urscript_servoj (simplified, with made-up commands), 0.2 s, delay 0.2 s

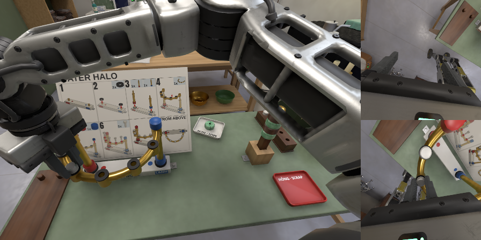R joints 106 -3 -99 86 -74 81 -138, 376 98 1056, 2 2 -100, 69 -72 0, 20. L joints 7 112 2 102 114 -93 12, 339 454 1151, 0 0 -100, 0 -100 0, 110. Torso joints 465. Base. Head -23 41. Camera 115 -34 1346, 69 -29 -66, -39 -92 0
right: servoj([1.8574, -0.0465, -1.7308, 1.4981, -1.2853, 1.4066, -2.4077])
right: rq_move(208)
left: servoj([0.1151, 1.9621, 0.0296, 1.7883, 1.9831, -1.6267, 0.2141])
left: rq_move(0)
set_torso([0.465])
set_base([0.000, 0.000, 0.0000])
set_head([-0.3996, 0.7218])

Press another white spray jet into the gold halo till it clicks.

right: servoj([1.8673, -0.0539, -1.7523, 1.4916, -1.2612, 1.3950, -2.4201])
right: rq_move(254)
left: servoj([0.1064, 1.9681, 0.0395, 1.7796, 1.9896, -1.6300, 0.2097])
set_torso([0.462])
set_base([0.000, 0.000, 0.0002])
set_head([-0.3975, 0.7216])
